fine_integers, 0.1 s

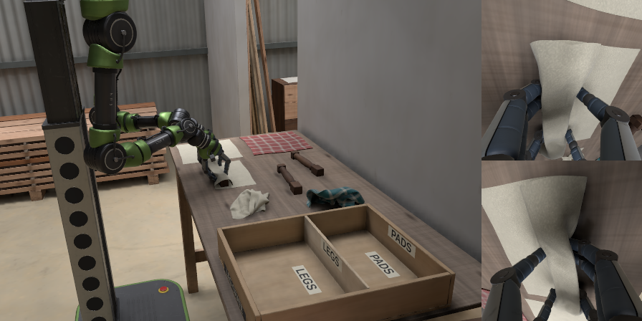R 411 -46 24, 22 10 -97, -98 2 -22, 30, tips 0 -32 146, 12 15 148, -12 15 148. L 414 68 23, 23 -10 -97, 97 3 22, 29, tips 0 29 147, 12 -17 148, -12 -17 148. Base. Camera 113 -1650 685, 22 91 -35, 97 -25 -4
41121,-4566,2374,-20539,20650,-1262,2976,0,-3154,14605,1151,1519,14819,-1151,1544,14798,41379,6792,2290,20344,20750,1309,2880,0,2857,14680,1152,-1717,14795,-1152,-1750,14802,0,0,0

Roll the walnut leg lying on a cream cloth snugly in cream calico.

41134,-4568,2377,-20525,20656,-1266,1450,0,-1855,14305,1151,519,14419,-1152,644,14398,41363,6808,2270,20340,20740,1315,1395,0,2457,14580,1152,-1519,14679,-1151,-850,14702,2,5,1
